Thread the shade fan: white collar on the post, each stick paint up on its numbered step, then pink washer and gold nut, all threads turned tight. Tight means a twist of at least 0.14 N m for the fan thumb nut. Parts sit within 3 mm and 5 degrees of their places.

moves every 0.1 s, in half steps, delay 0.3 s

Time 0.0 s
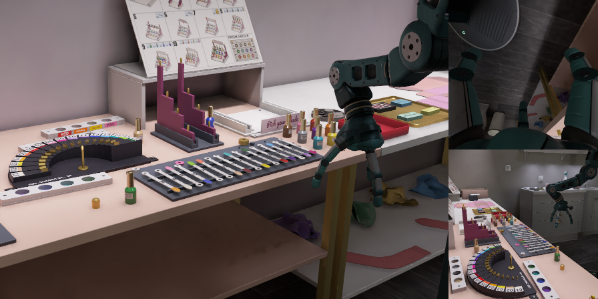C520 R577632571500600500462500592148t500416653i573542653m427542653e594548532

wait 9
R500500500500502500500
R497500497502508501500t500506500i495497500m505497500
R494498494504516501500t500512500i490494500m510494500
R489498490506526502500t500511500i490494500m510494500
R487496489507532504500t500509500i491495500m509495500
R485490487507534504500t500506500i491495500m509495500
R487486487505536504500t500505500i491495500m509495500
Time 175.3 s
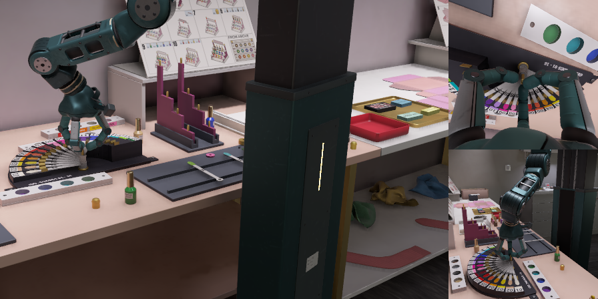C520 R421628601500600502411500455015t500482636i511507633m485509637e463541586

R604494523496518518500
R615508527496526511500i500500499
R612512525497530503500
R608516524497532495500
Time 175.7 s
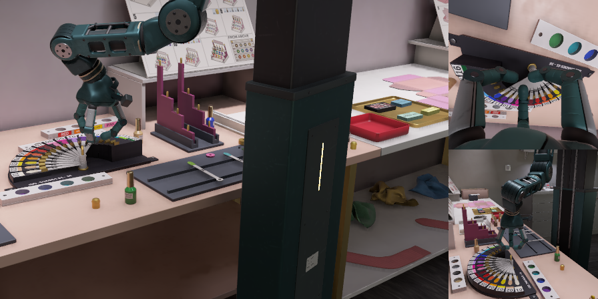C520 R432622604491600500408492461019t500482636i515509637m484509637e480547585

R608516522496534492500
R609512520498536493500
R612510519497534495500
R613510520497534495500
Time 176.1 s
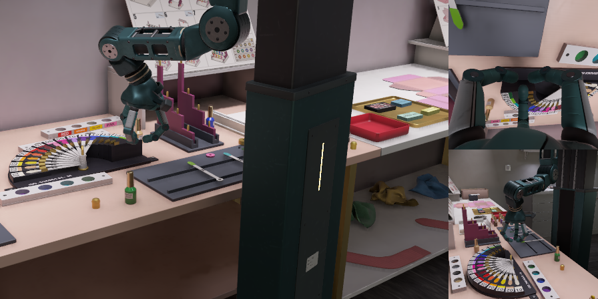C520 R455625609489599500402490482020t500481636i515509636m484509637e502550582

R613508520497534495500
R609508520500534494500
R609510520500534494500
R609510520500536494500
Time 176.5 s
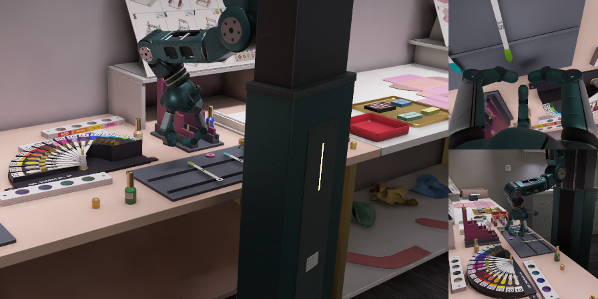C520 R479627613492600499401492507020t500481636i515509636m484509637e512549574

R612510519499536496500
R613510520499534496500
R613508522500534494500
R612508523500534494500
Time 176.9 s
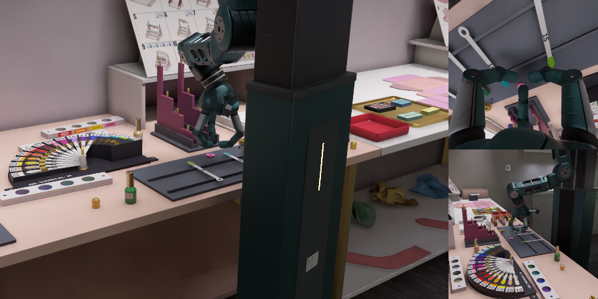C520 R502628617495600499405495532020t500481636i515509636m484509637e510548564

R612510523500534494500
R613510522500534494500
R613508522498534493500
R605506519499532496500
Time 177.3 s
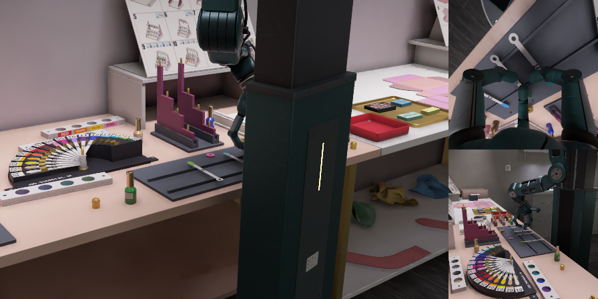C520 R528631621497600500418497557020t500481636i515509636m484509637e499549571

R593506519499528496500
R567504513499520496500
R541502509499512497500
R520500504
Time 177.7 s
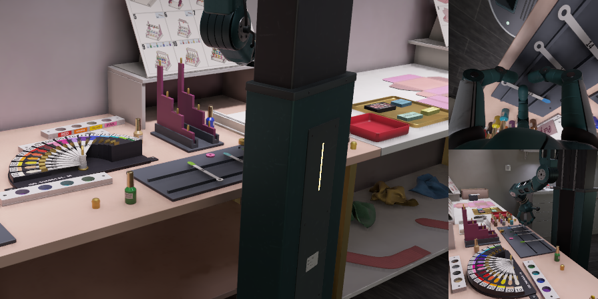C520 R549632624499600500433499574020t500481636i515509636m484509637e505550586

hold
R499500502501500498500
hold
R500500500
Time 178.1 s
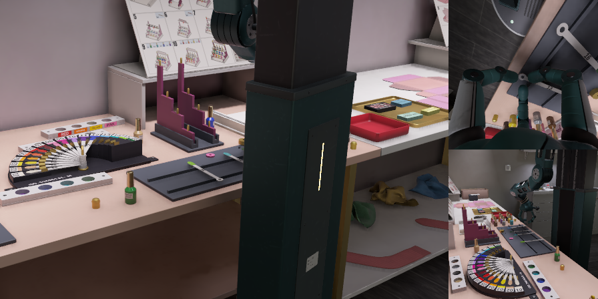C520 R555633625500600500437500578020t500481636i515509636m484509637e508549590

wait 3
R501504504500496500500
R504510508500492500500
R506514508500490500500
R506514508500490500500
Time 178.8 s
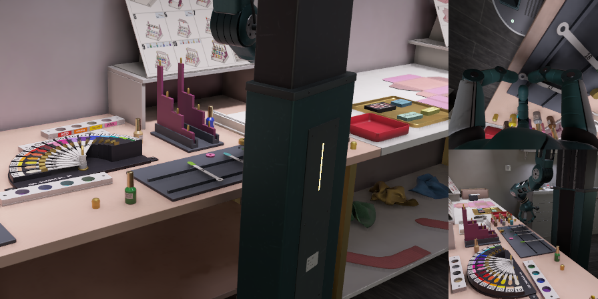C520 R555633626500600500437500578020t500481636i515509636m484509637e508549590

R503516505
R501514503
R500510500
R500506500
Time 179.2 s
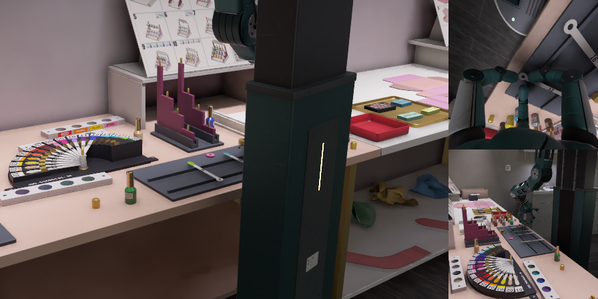C520 R556636627500600500432500573020t500481636i515509636m484509637e510549592

hold
hold
Rt500503500i498499500m503499500
R500502500t500505500i496498500m504497500
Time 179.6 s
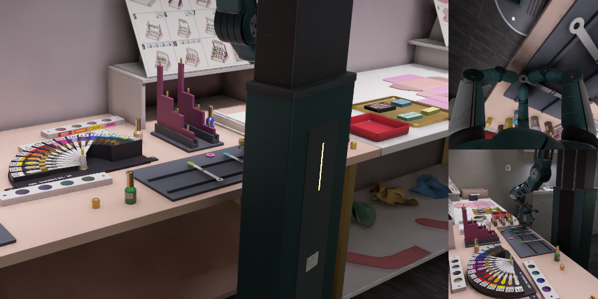C520 R556638627500600500432500573020t500481636i515509636m484509637e510549593

hold
Rt500504500i496498500m504498500
Rt500501499i498499498m503498498
Rt500502498i496498497m505497496
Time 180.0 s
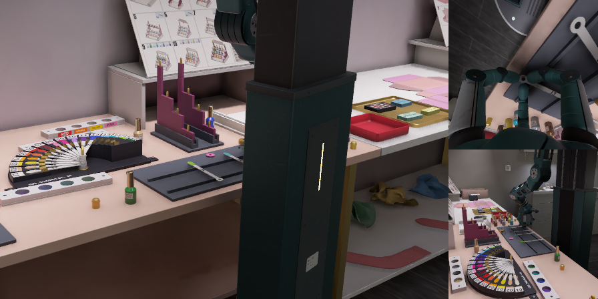C520 R556638627500600500432500573014t500485636i513508636m487508637e510549593

hold
hold
R500496500
R498488499
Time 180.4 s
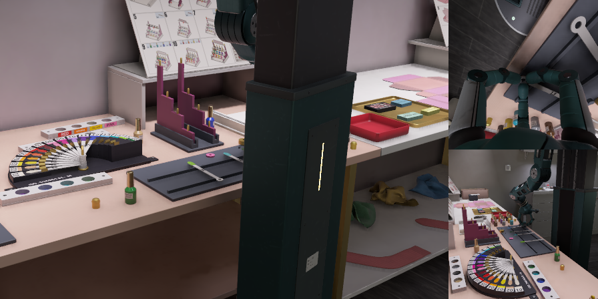C520 R556638627500600500432500573011t500487636i512507636m488507637e510549593

R490480497500502500500
R477474493502504501500t500501500
R450478486504510501500
R421484477506516502500
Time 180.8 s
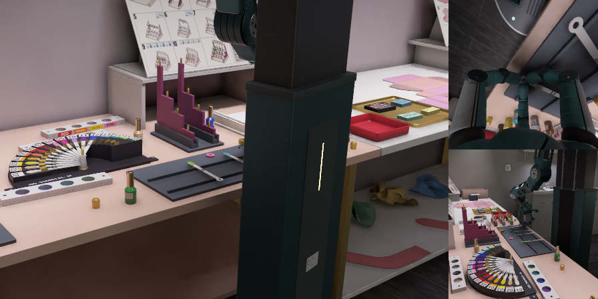C520 R556636627500600500432500573011t500487635i512507636m488507637e510549593

R402486473505520504500
R396486471505522504500
R394488470505522504500
R393488472506522506500
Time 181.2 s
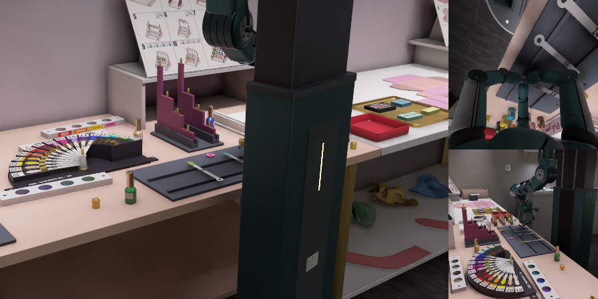C520 R541632623499600503440497580011t500487636i512507636m488507637e502550581

R393488472508522507500
R393488472508522507500
R393490472506520508500
R392492476504522508500m505498497
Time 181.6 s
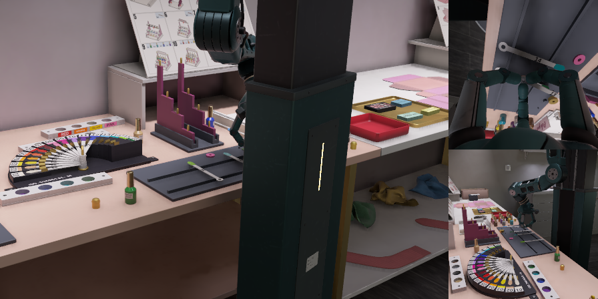C520 R521629618498600507452493587011t500487636i512507636m488507637e499549571

R392496482504522508500
R392496484502522507500i495498497m505498497
R391490486500522506500
R389484485496522505500
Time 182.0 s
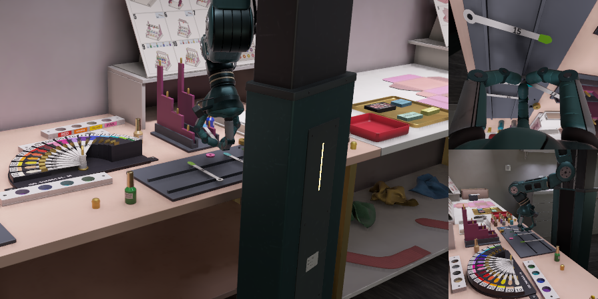C520 R499627613497599512466488593011t500487636i512507636m488507637e504547561

R390480483495522503500
R390476482495522503500
R390476482493522502500
R390478482493520502500
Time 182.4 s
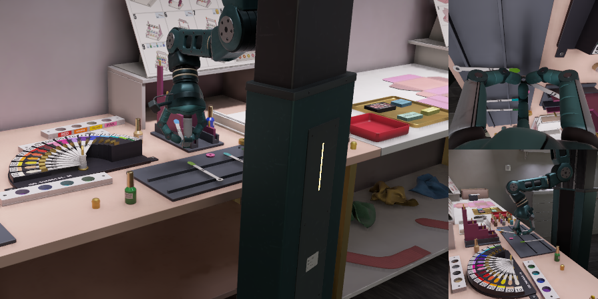C520 R477625610497599512481487597011t500487636i512507636m488507637e512548566

R388484483491520501500
R387490485491522501500
R387494487491522501500m505498496
R389496485493522502500m505498496
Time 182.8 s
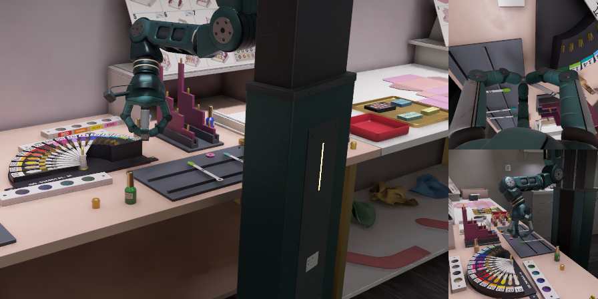C520 R452620605499600508497492600011t500487636i512507636m488507637e505550580

R397500486493520502500m505498496
R413504489494518500500m505498497
R439506493494514500500m505498497
R465506497496508501500m505498497
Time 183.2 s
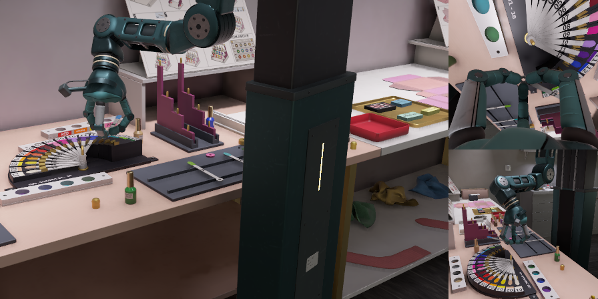C520 R433619602500600504511496599011t500487636i512507636m488507636e494549586

R486504498497504501500m505498497
Ri495498497m505498497
R500500500i495498497m505498497
Ri495498497m505498497
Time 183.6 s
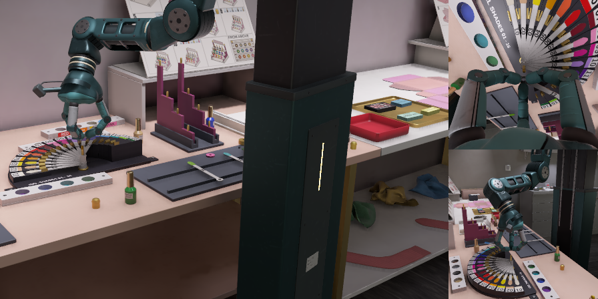C520 R421620600501600500519500598011t500487636i512507636m488507636e483547591

Ri495498497m505498497
Ri495498497m505498497
Ri495498497m505498497
Ri495498497m505498497
Ri495498497m505498497
Ri495498497m505498497
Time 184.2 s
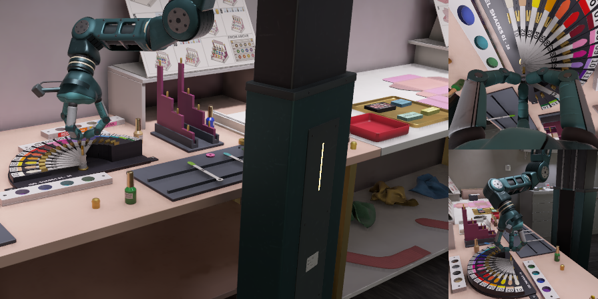C520 R421620600500600500519500598011t500487636i512507636m488507636e483547591

R500502500i495498497m505498497
R501514503497500501500i495498497m505498497
R501526503495500503500i495498497m505499497
R502526501i495498497m505499497
R500520500i495498497m505499497
R500516500i495498497m505499497
R500516500i495498497m505499497
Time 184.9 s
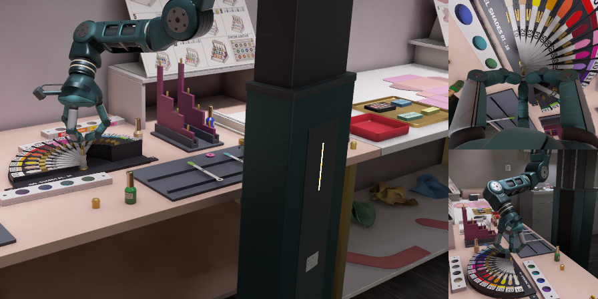C520 R421623601499600498519502598011t500487636i512507636m488507636e482547591

R500520500i495498497m505499497
R500524500i495498497m505499497
R500518500i495498497m505499497
R500510500i496498498m504499498
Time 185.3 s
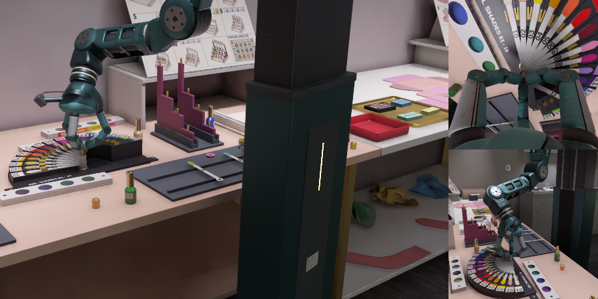C520 R421627601499600498519502598011t500487636i512507636m488507636e480546592

Rt500501500i499499499m501500499
Rt500499500i501500500m499500500
Rt500498500i501501500m499501500
Rt500497500i502501500m498501500
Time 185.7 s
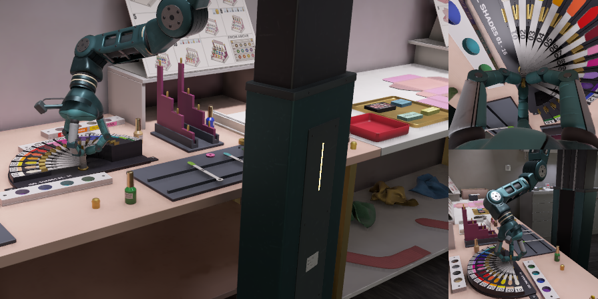C520 R421631600499600498519502598011t500487636i512507636m488507636e479546593

Rt500496500i503502500m496502500
hold
hold
hold
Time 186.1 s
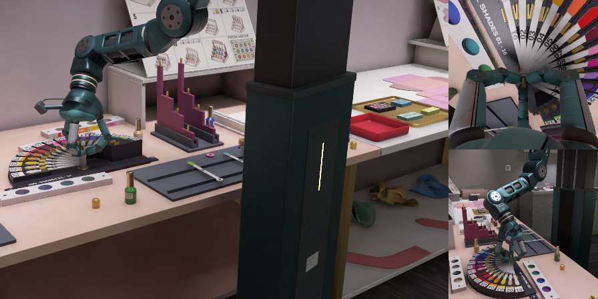C520 R421631600499600498519502598013t500485636i513508636m487507636e479546593

hold
R500482500t500499501
R504462501
R523452501500494500500
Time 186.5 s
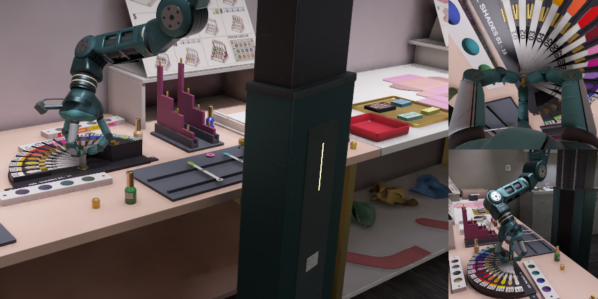C520 R421631600499600498519502598019t500482636i516509636m484509636e479546593

R546454502500490500500
R575474503502484501500
R597496504503478499500
R608514503503474499500
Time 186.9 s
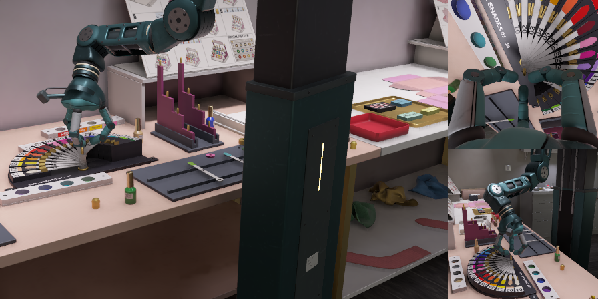C520 R426622601499600498516502599020t500481637i516509636m484509636e486548590

R604522502503474499500
R604528502503474499500
R604528502503474499500
R604526502503474499500
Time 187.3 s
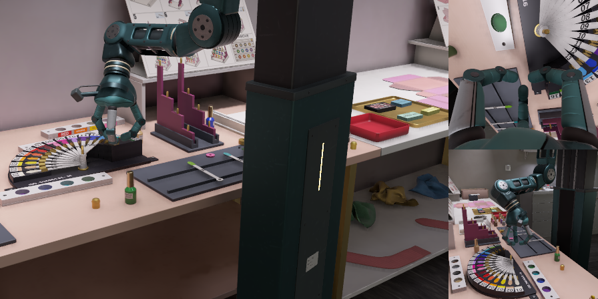C520 R446623602499600499499501600020t500481637i516509636m484509636e500550583

R606526503503476499500
R606526505503476499500
R606524505503474499500
R605520506503474499500
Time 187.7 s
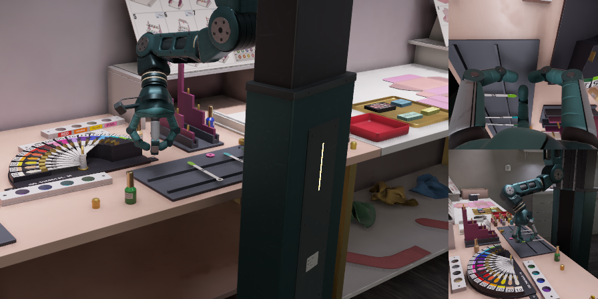C520 R468629602498600500481499598020t500481637i516509636m484509636e509549575

R605518506503474497500
R607512507503474497500
R606506509501474496500
R608500510501474496500
